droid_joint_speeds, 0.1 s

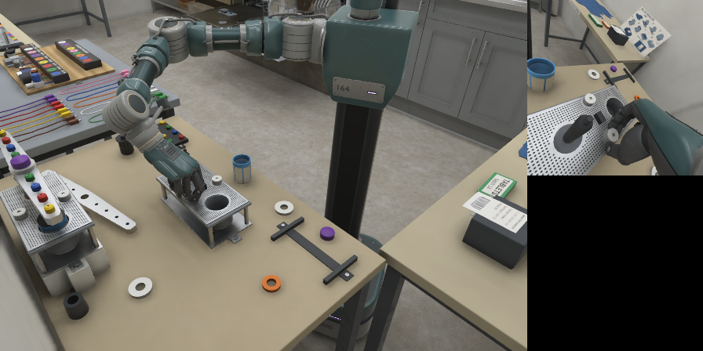R joints 94 66 -102 87 128 -72 -79, 504 -270 887, -1 0 -100, -3 100 0, 20, tips 14 29 125, 24 64 126, 6 64 125, -10 40 66, -21 39 59. Torso joints 620. Base. Camera 1062 175 1458, -73 -33 -60, -40 92 -1

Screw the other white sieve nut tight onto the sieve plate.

[0.17, 0.48, -0.16, 0.79, -0.84, 1.08, 2.08, 0.94, 0.002, 0.034, -0.009, 0.003, -0.016, -0.007, 0.000, 0.030, 0.001, 0.000, 0.000, 0.000, 0.000, 0.000, 0.000, -0.006, 0.000, 0.000, 0.00]
